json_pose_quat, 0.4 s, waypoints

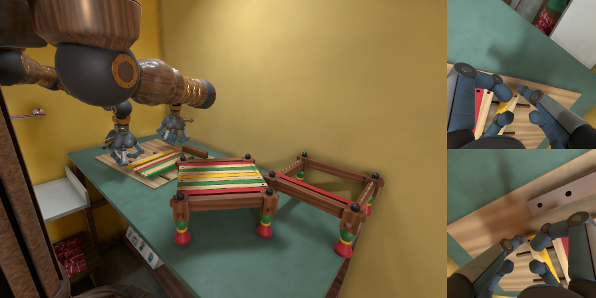R 748 246 64, 1 17 -98, -96 -27 -6, 15, tips 0 0 178, 34 0 132, 0 34 132, -34 0 132. L 419 265 56, 1 23 -97, -88 47 10, 15, tips 0 0 179, 34 0 132, 0 -34 132, -34 0 132. Base. Camera -152 -632 517, 81 47 -37, 51 -86 3
{"right": {"position": [0.748, 0.246, 0.064], "rotation": [0.073, -0.795, 0.601, 0.048], "gripper": 0.015, "thumb": [0.000, 0.000, 0.178], "index": [0.034, 0.000, 0.132], "middle": [0.000, 0.034, 0.132], "ring": [-0.034, 0.000, 0.132]}, "left": {"position": [0.419, 0.265, 0.056], "rotation": [0.065, -0.508, 0.854, 0.097], "gripper": 0.015, "thumb": [0.000, 0.000, 0.179], "index": [0.034, 0.000, 0.132], "middle": [0.000, -0.034, 0.132], "ring": [-0.034, 0.000, 0.132]}, "base": [0.000, 0.000, 0.000]}

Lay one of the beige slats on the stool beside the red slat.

{"right": {"position": [0.748, 0.242, 0.029], "rotation": [0.073, -0.792, 0.604, 0.048], "ring": [-0.035, 0.000, 0.132]}, "left": {"position": [0.425, 0.269, 0.030], "rotation": [0.071, -0.504, 0.855, 0.099], "thumb": [0.000, 0.001, 0.179], "index": [0.034, 0.000, 0.133], "middle": [0.000, -0.035, 0.132]}}
